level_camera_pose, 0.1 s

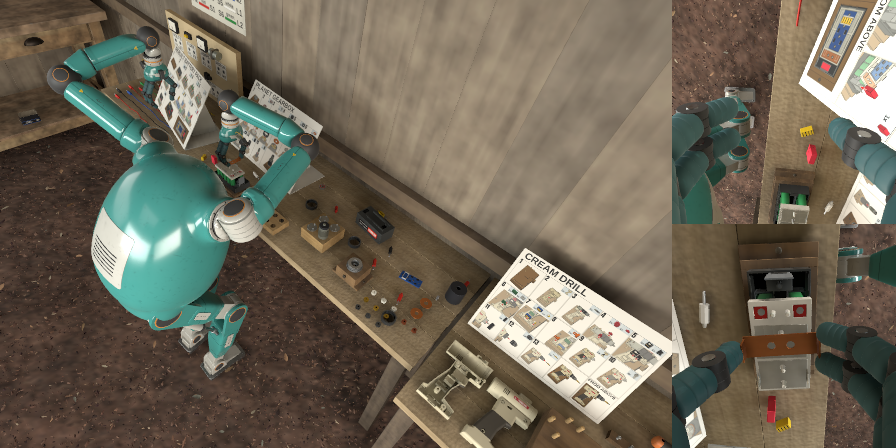R -279 927 1161, -2 100 -2, -68 -2 -73, 49, tips 0 -36 146, 12 30 147, -12 29 146. L -577 840 1368, 0 100 -1, 63 1 77, 61, tips 0 40 145, 12 -39 147, -12 -38 146. Base. Camera 1075, 8 73 68, 99 -11 0
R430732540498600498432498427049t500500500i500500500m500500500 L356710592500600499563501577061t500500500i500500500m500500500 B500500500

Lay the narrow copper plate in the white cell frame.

R430734540500600496432497427034t500505499i500496499m500497499
